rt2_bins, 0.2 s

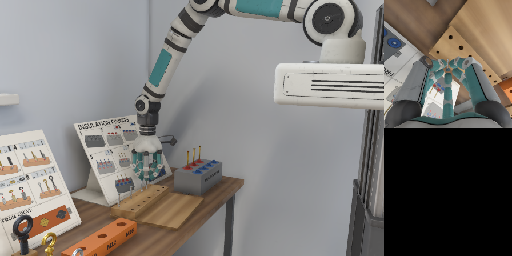R 625 -134 82, 0 0 -100, 20 98 0, 20, tips 0 -18 146, 17 -5 146, 11 14 147, -10 14 147, -17 -5 146. Base. Camera 99 858 432, 34 -93 -15, -94 -35 3

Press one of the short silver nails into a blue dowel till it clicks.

0 128 128 126 128 128 128 224 128 128 128 128 128 128 128 128 128 128 128 128 128 128 128 128 128 128
